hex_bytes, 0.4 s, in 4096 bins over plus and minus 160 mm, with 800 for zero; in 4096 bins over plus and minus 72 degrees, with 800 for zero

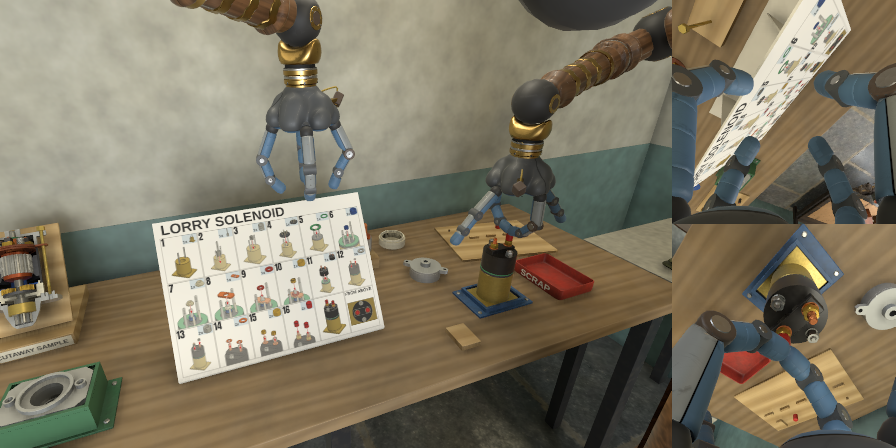R 375 397 757, 0 100 0, -33 0 94, 0, tips 0 -6 160, 141 0 161, 0 8 161, -142 0 161. L -63 249 712, 0 100 0, 99 0 16, 83, tips 0 51 179, 52 0 179, 0 -51 178, -52 0 179. Base. Camera 569, -1 43 90, 100 3 0

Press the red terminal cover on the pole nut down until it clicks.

7FF7FE85E800800800FFF8008137ED78580084F8007E37E087C80085580080080080080080092D800800800800800800800800800800800800800800800
